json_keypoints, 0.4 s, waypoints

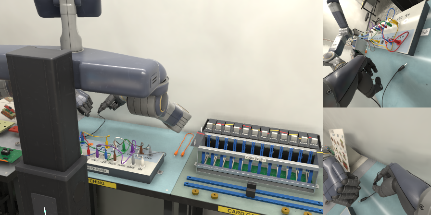R 534 192 127, -43 64 -63, 89 44 -16, 0, tips 14 37 124, 17 56 125, 6 45 63, -10 43 56, -22 42 51. L 483 246 107, 36 -21 -91, 48 87 -1, 6, tips 17 -32 107, 18 -62 108, 6 -43 74, -10 -40 66, -21 -39 59. Base. Camera -829 -551 787, 88 28 -39, 31 -95 1
{"right": {"points": [585.0, 114.6, 203.5, 524.7, 187.5, 129.0, 542.4, 196.3, 125.9], "thumb": [13.7, 36.6, 123.9], "index": [17.0, 56.0, 125.5], "middle": [6.5, 44.7, 62.7], "ring": [-10.5, 42.6, 55.9], "little": [-22.0, 41.6, 51.0]}, "left": {"points": [440.1, 271.7, 215.7, 489.5, 257.3, 106.5, 477.1, 234.9, 106.9], "thumb": [17.4, -32.1, 106.6], "index": [17.9, -62.1, 108.3], "middle": [6.1, -43.4, 73.9], "ring": [-9.7, -40.4, 65.7], "little": [-21.0, -39.3, 59.3]}, "base": [0.0, 0.0, 0.000]}

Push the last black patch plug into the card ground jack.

{"right": {"points": [585.0, 114.6, 203.4, 524.5, 187.4, 129.0, 542.7, 196.4, 125.8], "thumb": [18.3, 64.8, 111.4], "index": [21.7, 27.6, 110.9], "middle": [6.4, 44.7, 62.6], "ring": [-10.7, 42.8, 55.7], "little": [-21.4, 41.0, 51.4]}, "left": {"points": [453.5, 257.5, 185.4, 470.2, 267.1, 66.2, 466.0, 241.9, 66.3], "thumb": [17.4, -31.8, 106.7], "index": [18.5, -62.3, 108.3], "middle": [6.5, -43.6, 74.5], "ring": [-9.7, -40.5, 65.1], "little": [-20.7, -39.3, 59.3]}}
